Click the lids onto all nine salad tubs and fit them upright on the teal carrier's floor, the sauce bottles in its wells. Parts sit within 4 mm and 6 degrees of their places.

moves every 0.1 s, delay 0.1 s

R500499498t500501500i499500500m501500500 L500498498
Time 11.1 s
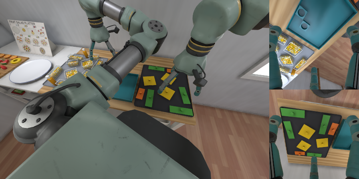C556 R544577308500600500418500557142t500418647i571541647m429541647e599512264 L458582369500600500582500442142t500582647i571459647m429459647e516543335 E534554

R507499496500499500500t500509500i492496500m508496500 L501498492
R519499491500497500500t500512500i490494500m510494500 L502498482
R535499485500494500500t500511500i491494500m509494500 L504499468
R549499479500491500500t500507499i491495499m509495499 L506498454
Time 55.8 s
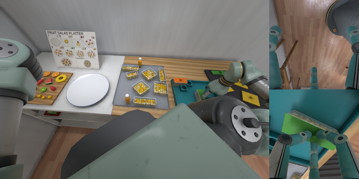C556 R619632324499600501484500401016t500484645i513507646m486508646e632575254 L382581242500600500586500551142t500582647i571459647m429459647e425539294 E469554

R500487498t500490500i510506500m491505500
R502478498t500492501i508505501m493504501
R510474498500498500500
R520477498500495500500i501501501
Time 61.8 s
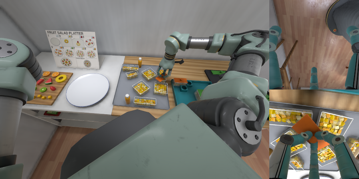C556 R547622365501600499448499415010t500487646i509505646m487507646e603547331 L383581242500600500586500551142t500582647i571459647m429459647e426539293 E469554

R436500522500512501500
R437500521500512500500
R437500521501512500500
R437500521501512500500
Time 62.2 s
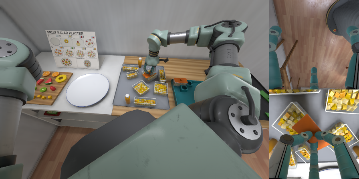C556 R528622373501600498437499422010t500487646i509505646m487507646e588545341 L383581242500600500586500551142t500582647i571459647m429459647e426539293 E469554

R438500521501511501500
R443502519500510501500
R451505516500509500500
R465508511500506500500
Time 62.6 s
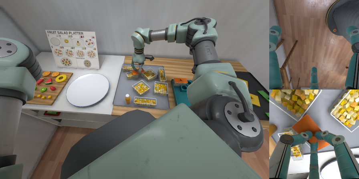C556 R504623382500600498426499432010t500487646i509505646m487507646e562547351 L383581242500600500586500551142t500582647i571459647m429459647e426538293 E469554

R479511506501504500500
R491508502t499520489i478487484m523481482
hold
hold
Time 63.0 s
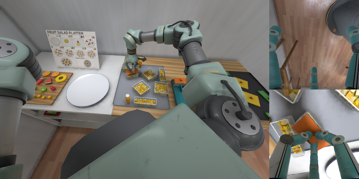C556 R497627384501600498423499436010t500487646i509505646m487507646e556549352 L383581242500600500586500551142t500582647i571459647m429459647e426538293 E469554

Rt499520488i479488484
hold
R500499499
R500502498502499500500
R501506497503499500500
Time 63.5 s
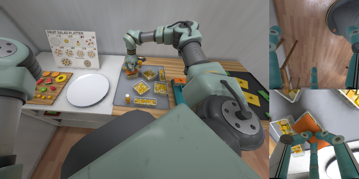C556 R497627385500600498423499436010t500487646i509505646m487507646e556549352 L383581242500600500586500551142t500582647i571459647m429459647e426538293 E469554

R501510497503499500500
R501512498
R500512498
R500512498t499520488
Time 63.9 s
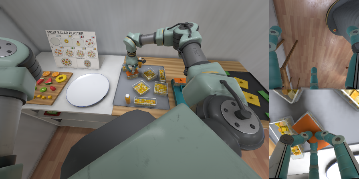C556 R497631384500600501424501435010t500487646i509505646m487507646e557551352 L383581242500600500586500551142t500582647i571459647m429459647e426538293 E469554

R500511498t499520489i480488485
R500513498t499521488
R500514498t499521488
R501513499i477487482m526486482
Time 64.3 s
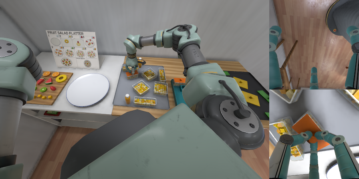C555 R497632385500600502424501435009t500487646i509505645m487507646e556552353 L383581242500600500586500551142t500582647i571459647m429459647e426539294 E469554

R500507498
R500500498
R500495498
R500490498
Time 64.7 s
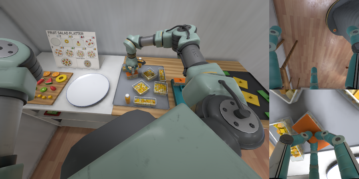C556 R497632385500600502424501435009t500487646i509505645m487507646e556552353 L383581242500600500586500551142t500582647i571459647m429459647e426539294 E469554

R501486498
R501485497
R501489497
hold
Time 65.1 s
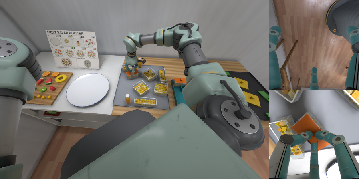C556 R497630384500600501424501435009t500487646i509505645m487508646e557550352 L383581242500600500586500551142t500582647i571459647m429459647e426538293 E469554

R499496499
hold
hold
hold
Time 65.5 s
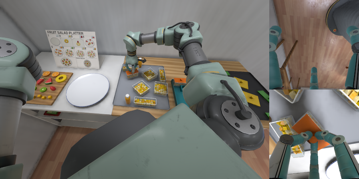C556 R497628384500600501424501435009t500487646i509505645m487508646e557550352 L383581242500600500586500551142t500582647i571459647m429459647e426538293 E469554

R500486498e496490500
R501474498
R503464498
R509463496500501500500
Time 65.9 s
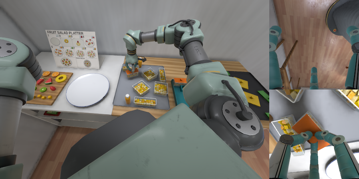C556 R497625384500600501424501435009t500487646i509505645m487508646e557547351 L383581242500600500586500551142t500582647i571459647m429459647e426538293 E469554

R522469492500504500500
R536477487500507500500
R549484483500509500500
R555487481500510500500
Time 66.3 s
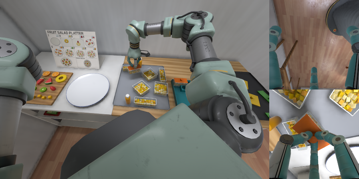C556 R506614382500600501421501439009t500487646i509505645m487508646e570540348 L383581242500600500586500551142t500582647i571459647m429459647e426538293 E469554

R553489482500510500500t500520489m525484482
R547491484500509499500
R535493487500507499500
R524496491
